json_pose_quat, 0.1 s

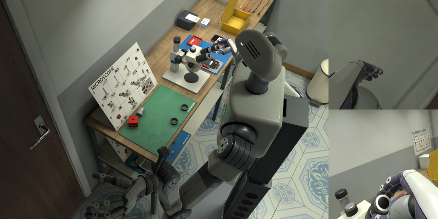R 234 -586 1085, 88 -2 -47, 17 -92 35, 29, tips 15 22 124, 23 66 125, 5 66 125, -10 43 56, -22 41 51. L 416 523 1480, 95 27 17, 32 -88 -35, 96, tips 15 12 123, 21 -106 124, 4 -106 125, -13 -107 122, -28 -104 102. Base. Camera 187 784 2241, 14 -59 -79, -96 -27 4
{"right": {"position": [0.234, -0.586, 1.085], "rotation": [0.110, 0.841, 0.165, 0.503], "gripper": 0.029, "thumb": [0.015, 0.022, 0.124], "index": [0.023, 0.066, 0.125], "middle": [0.005, 0.066, 0.125], "ring": [-0.010, 0.043, 0.056], "little": [-0.022, 0.041, 0.051]}, "left": {"position": [0.416, 0.523, 1.480], "rotation": [0.240, -0.642, 0.026, -0.728], "gripper": 0.096, "thumb": [0.015, 0.012, 0.123], "index": [0.021, -0.106, 0.124], "middle": [0.004, -0.106, 0.125], "ring": [-0.013, -0.107, 0.122], "little": [-0.028, -0.104, 0.102]}, "base": [0.000, 0.000, 0.000]}

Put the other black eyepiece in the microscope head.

{"right": {"rotation": [0.109, 0.843, 0.165, 0.500], "gripper": 0.014, "thumb": [0.017, 0.053, 0.114], "index": [0.022, 0.052, 0.121], "middle": [0.005, 0.051, 0.119], "little": [-0.021, 0.041, 0.051]}}
